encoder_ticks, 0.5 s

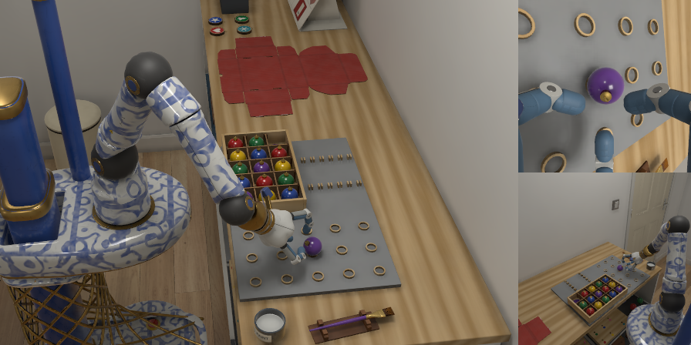R joints 50 24 4 120 68 42 -68, 486 -206 76, 62 29 -73, 71 -61 36, 38, tips 0 -27 132, 24 13 133, -24 13 133. Torso joints 499. Base. Camera 254 -1313 1191, 9 77 -63, 99 -12 0
2611,2322,2098,3419,2820,2524,1276,38,0,-27,132,24,13,133,-24,13,133,499,0,0,2048

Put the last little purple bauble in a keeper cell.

2584,2347,2089,3409,2849,2511,1257,26,0,-22,133,18,10,133,-18,10,133,499,0,0,2048
